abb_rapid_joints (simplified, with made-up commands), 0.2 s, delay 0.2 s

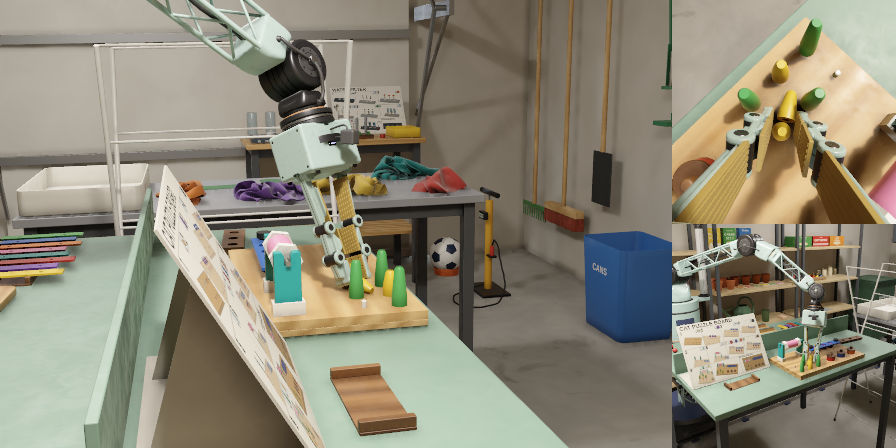R joints -25 68 57 -26 53 -87, 1041 334 61, 22 -28 -93, -80 -60 0, 28. Torso joints 229. Base. Camera 793 -897 396, 18 96 -20, 98 -18 -2
MoveAbsJ [-24.6,68.0,56.7,-25.7,53.4,-86.9], v10, fine, tool0;
g_MoveTo 28.5;
Set_torso [228.5];
Set_base [0.0,0.0,0.0];

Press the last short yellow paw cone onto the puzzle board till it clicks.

MoveAbsJ [-24.6,66.7,60.6,-28.1,48.2,-92.2], v80, fine, tool0;
g_MoveTo 25.4;
